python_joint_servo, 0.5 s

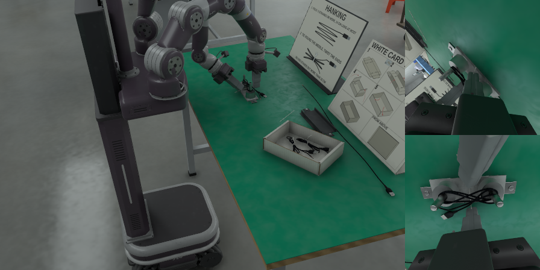R joints -29 44 26 71 0 39 -158, 471 40 31, 0 0 -100, -12 99 0, 0. L joints -24 12 67 106 -1 -53 -129, 397 40 33, 66 -30 -68, -23 79 -57, 0. Torso joints 685. Base. Camera -88 -1404 838, 17 81 -56, 97 -25 -7
right.servo_j([-0.509, 0.770, 0.454, 1.238, 0.002, 0.676, -2.752])
right.gripper.move(0.000)
left.servo_j([-0.413, 0.213, 1.173, 1.854, -0.011, -0.918, -2.245])
left.gripper.move(0.000)
torso.move(0.685)
base.move(0.000, 0.000, 0.000)

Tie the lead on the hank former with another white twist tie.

right.servo_j([-0.511, 0.738, 0.451, 1.257, 0.001, 0.693, -2.750])
left.servo_j([-0.400, 0.215, 1.183, 1.856, -0.024, -0.954, -1.585])
